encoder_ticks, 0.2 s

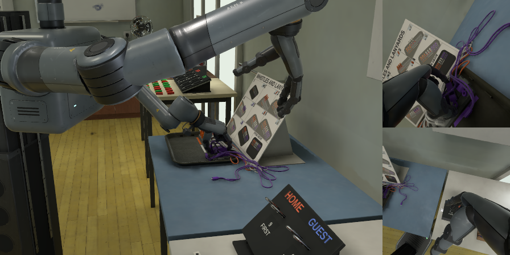R joints 80 49 -44 57 -88 107 -152, 589 -138 385, -62 24 -74, 78 15 -61, 96, tips 17 -13 122, 29 106 123, 6 107 125, -18 107 121. L joints -21 73 -24 123 -9 -58 74, 438 421 40, 9 36 -93, -97 -20 -17, 37, tips 17 -9 124, 27 -82 125, 6 -44 69, -13 -41 61. Torso joints 656. Base. Camera 597 -975 558, -18 94 -30, 98 18 -1
2954,2606,1550,2696,1044,3266,321,96,17,-13,122,29,106,123,6,107,125,-18,107,121,1804,2883,1772,3452,1949,1388,2887,37,17,-9,124,27,-82,125,6,-44,69,-13,-41,61,656,0,0,2048

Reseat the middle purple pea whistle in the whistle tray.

2954,2606,1550,2696,1044,3266,321,96,17,-13,122,29,106,124,6,107,125,-18,107,121,1769,2886,1829,3452,2030,1437,2918,22,17,-12,124,27,-79,125,6,-44,70,-13,-41,62,656,0,0,2048
